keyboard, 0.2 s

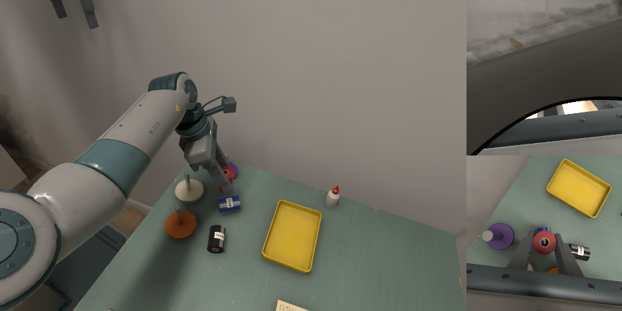R -5 512 424, 38 92 0, 1 0 -100, 39. L -440 279 819, 0 100 0, 85 0 -53, 128. Camera 1426, 1 71 70, 100 -2 0

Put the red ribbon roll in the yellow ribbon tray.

R> d39 f9 s18 x10
